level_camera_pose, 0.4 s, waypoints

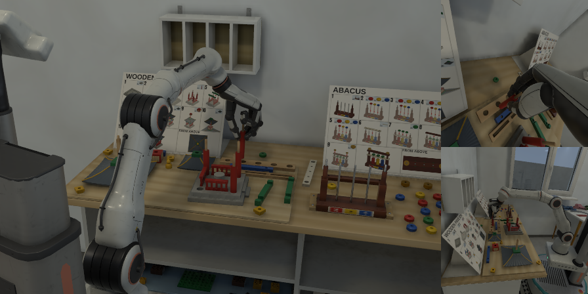R 78 620 1577, 0 100 0, 95 0 31, 9, tips 21 51 176, 34 82 178, 8 80 177, -14 58 83, -30 58 75. Base. Camera 751, 0 39 92, 100 -1 0
R519655644500600500595500531009t500500500i500500500m500500500r500500500l500500500 B500500500

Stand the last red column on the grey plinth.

R509644627500600499598500518000t502515496i498491497m500495498r499503496l500501497
